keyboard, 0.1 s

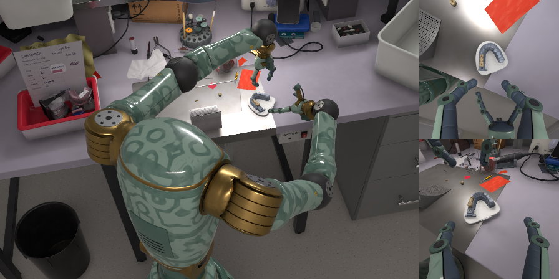R 152 1069 996, -54 50 68, 79 0 62, 83, tips 0 -49 96, 0 49 97. L 94 1017 1033, 0 100 -2, 84 1 55, 30, tips 0 21 97, 0 -20 97. Camera 1904, -4 78 63, 100 6 0

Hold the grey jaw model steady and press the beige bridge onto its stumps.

esc
